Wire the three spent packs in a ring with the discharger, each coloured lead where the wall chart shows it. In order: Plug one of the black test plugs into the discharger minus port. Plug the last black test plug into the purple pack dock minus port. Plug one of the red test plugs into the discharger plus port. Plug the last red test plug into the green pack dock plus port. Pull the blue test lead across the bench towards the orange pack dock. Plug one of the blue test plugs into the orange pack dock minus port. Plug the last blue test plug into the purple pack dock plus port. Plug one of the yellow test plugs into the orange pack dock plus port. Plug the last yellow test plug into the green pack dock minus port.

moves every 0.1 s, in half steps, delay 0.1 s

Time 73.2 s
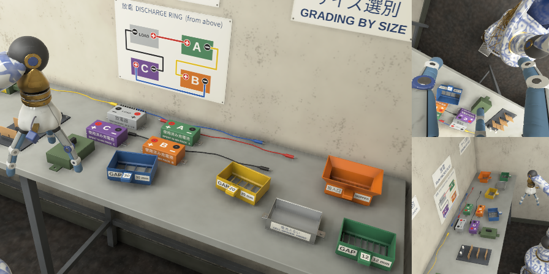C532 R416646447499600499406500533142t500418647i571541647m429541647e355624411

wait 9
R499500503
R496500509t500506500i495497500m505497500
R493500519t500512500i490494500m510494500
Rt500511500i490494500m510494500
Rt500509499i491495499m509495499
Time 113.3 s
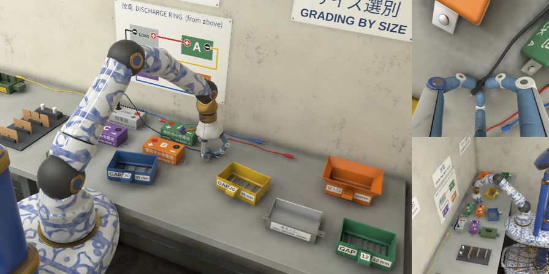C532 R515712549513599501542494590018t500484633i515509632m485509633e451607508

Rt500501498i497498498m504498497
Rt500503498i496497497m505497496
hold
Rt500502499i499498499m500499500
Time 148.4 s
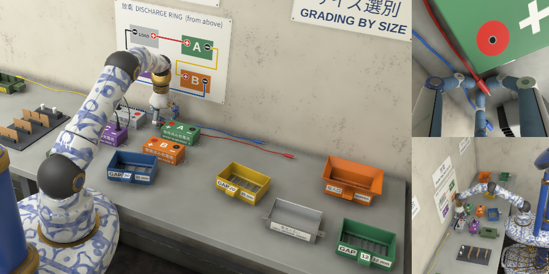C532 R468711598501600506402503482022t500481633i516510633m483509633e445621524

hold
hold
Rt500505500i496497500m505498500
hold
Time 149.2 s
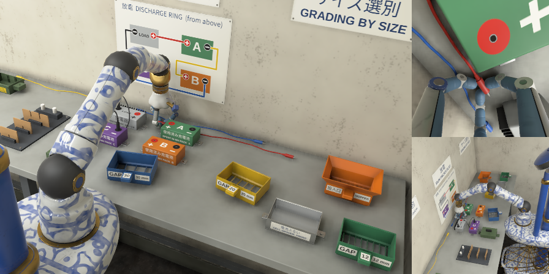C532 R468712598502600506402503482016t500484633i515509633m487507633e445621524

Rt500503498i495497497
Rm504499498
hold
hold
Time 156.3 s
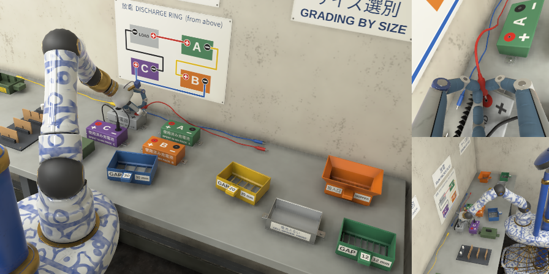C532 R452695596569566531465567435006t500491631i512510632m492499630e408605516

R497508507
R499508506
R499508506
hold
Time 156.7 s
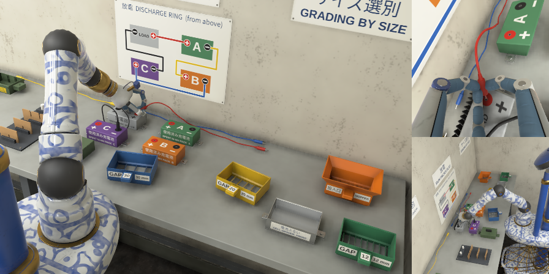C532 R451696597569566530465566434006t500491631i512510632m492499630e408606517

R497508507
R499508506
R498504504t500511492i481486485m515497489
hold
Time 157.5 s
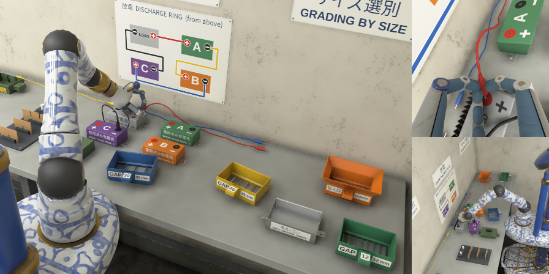C532 R451697597569566530465566434006t500491631i511511633m492499630e407606517

hold
R499506506
R499508506
R498508504
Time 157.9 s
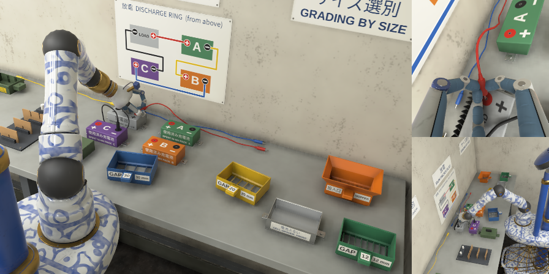C532 R451697597569566530465566434006t500491631i511511633m492499630e407606517

R494506502499500498500
R487504502488502501500
R482502503475502506500
R480504507465502510500
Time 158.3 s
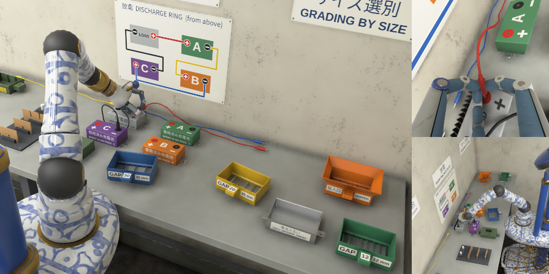C532 R450697596568568525464562431006t500491631i511510633m492498630e408606517

R477506509465502512500
R478506510465502512500
R484508511466502511500
R488508511476502507500i482485484m516498488
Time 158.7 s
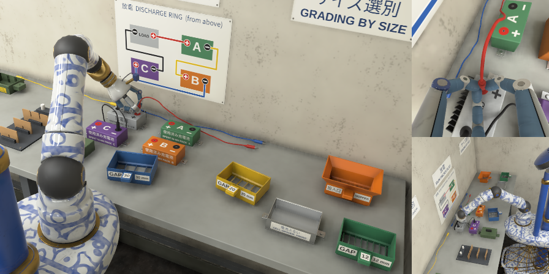C532 R446696596563578506458540418006t500491631i511511633m492498630e412611522

hold
Rt500512492
R496506505
hold
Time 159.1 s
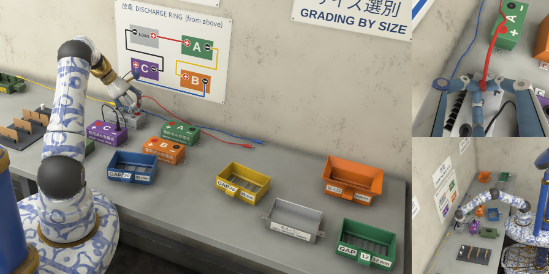C532 R445697596561579499457533416006t500491631i510511633m492498630e413616526

hold
hold
hold
R499506506
R501508504
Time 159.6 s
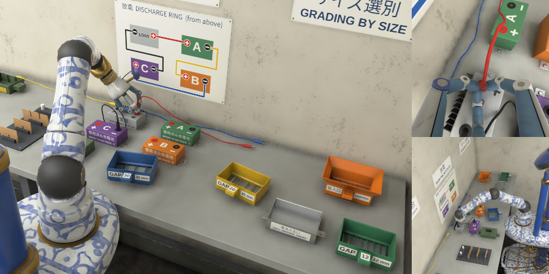C532 R445697596561579499457533416006t500491631i510511633m492498630e413616526

R499510506
R499512506
R499516506
R499518506
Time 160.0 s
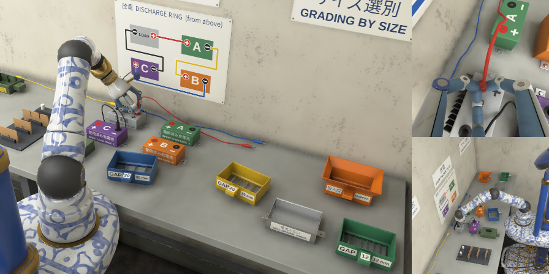C532 R446697596561579500457533416006t500491631i510511633m492497630e413616526

R499504506
Ri482484484
hold
hold
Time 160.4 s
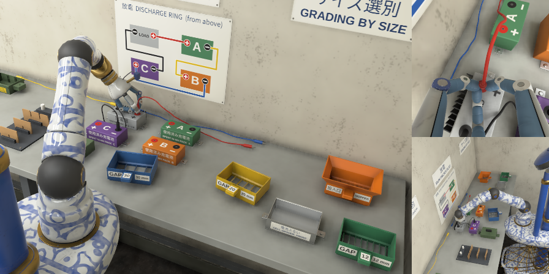C532 R446697596561579500457532416006t500491631i510512634m492498630e413616525

Ri482484483m517498488
hold
hold
R499506506
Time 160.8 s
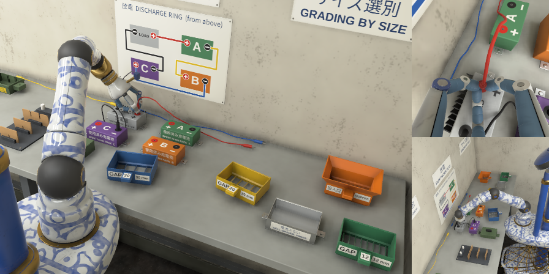C532 R446697596561579500457533416006t500491631i509512634m492498631e413616526

hold
hold
R499504506
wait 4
R499504506501500504500
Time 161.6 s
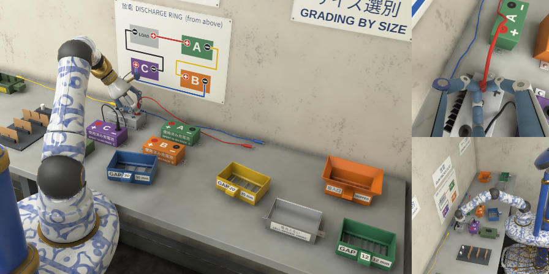C532 R446697596561579499457533416006t500491631i509512634m492498631e413616526

R501504504500500514500
R501504504501500519500
R501506504500500517500
R499510506499500513500
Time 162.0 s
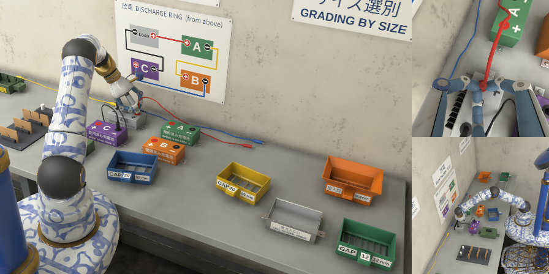C532 R446697596553585500454529416006t500491631i509512634m492498631e417614524

R499512506
R499514506
R499514506
R499516506
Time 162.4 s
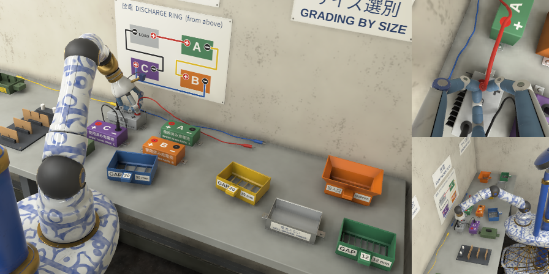C532 R445697596549587500453527416006t500491631i509512634m492498630e419614524

R499504506
hold
hold
hold
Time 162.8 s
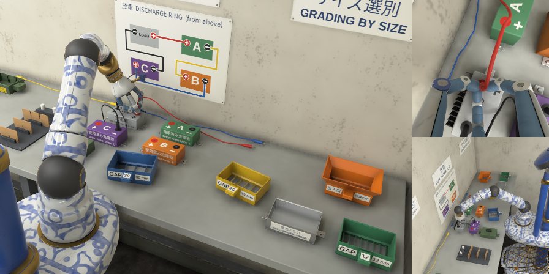C532 R445698596549587500453526416006t500491631i509513634m492498631e419614524

hold
hold
Ri481485483m515495487
Rt500508494i485487486m512497490
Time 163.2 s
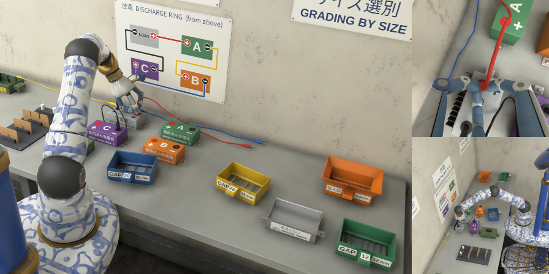C532 R446697596549587500453526416006t500491631i509513634m492498631e419614524

Rt500499498i495493493m502503497
Rt500490501i505499498m492508501
Rt500489502i508501499m489510502
Ri509501501m489511504
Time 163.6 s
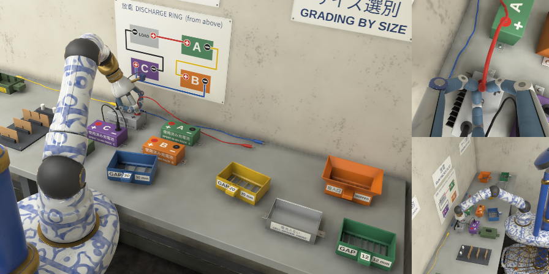C532 R445698596549587500453526416013t500485631i510512632m488501630e419614524

Ri508498501m491510503
Ri504497501m493510503
Ri501498500m494510503
R498508504m494510503
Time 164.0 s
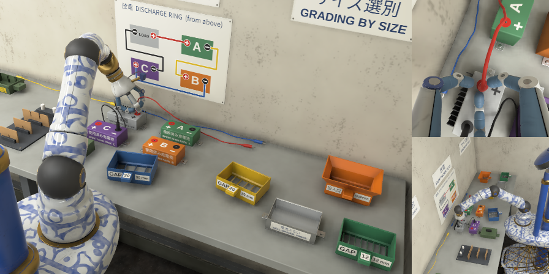C532 R446697596549587500452527416025t500479633i519510633m483508631e419613524

Rm495509503
hold
Rm495507504
hold
R498506504
R498504504m495506504
